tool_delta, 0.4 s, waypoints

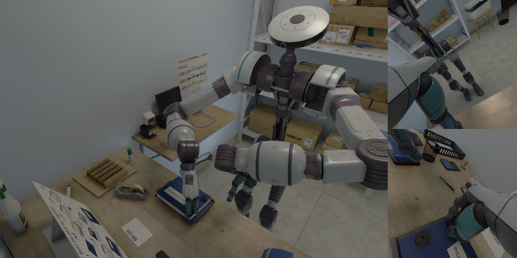R 2 836 714, 0 100 1, -2 1 -100, 13, tips 19 42 153, 35 77 155, 8 74 153. L 216 757 750, 0 100 1, -65 1 -76, 119, tips 21 38 137, 30 -152 137, 6 -153 139. Base. Camera 916, 1 52 85, 100 -1 0

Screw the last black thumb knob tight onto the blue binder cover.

R501501501500499497499t500499500i500501501m500501500 L500500500t500500499i500499500m500499500 B500500500
